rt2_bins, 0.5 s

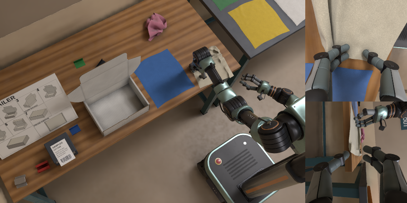R 413 -87 831, 86 50 -12, 14 0 99, 30, tips 0 -24 146, 12 23 146, -12 23 147. L 588 100 819, 1 -13 -99, -100 -4 -1, 30, tips 0 23 145, 12 -23 147, -12 -24 147. Base. Camera 75 860 2476, 28 -25 -93, -55 -83 6

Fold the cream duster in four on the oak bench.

0 128 128 128 128 128 128 194 128 128 128 128 128 128 128 128 128 113 128 128 112 132 145 193 128 129 128 128 128 127 128 128 128 128 128 128
